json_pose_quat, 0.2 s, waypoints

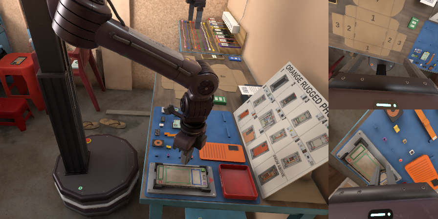R 376 -540 58, 0 1 -100, 71 70 0, 14. L 512 16 314, 0 0 -100, 0 -100 0, 110. Base. Camera 199 -1003 607, 16 78 -60, 99 -16 6
{"right": {"position": [0.376, -0.540, 0.058], "rotation": [0.003, -0.386, -0.923, -0.002], "gripper": 0.014}, "left": {"position": [0.512, 0.016, 0.314], "rotation": [0.001, -1.000, 0.000, 0.001], "gripper": 0.110}, "base": [0.000, 0.000, 0.000]}

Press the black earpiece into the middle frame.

{"right": {"position": [0.405, -0.572, 0.056], "rotation": [0.000, -0.230, -0.973, 0.000], "gripper": 0.009}}
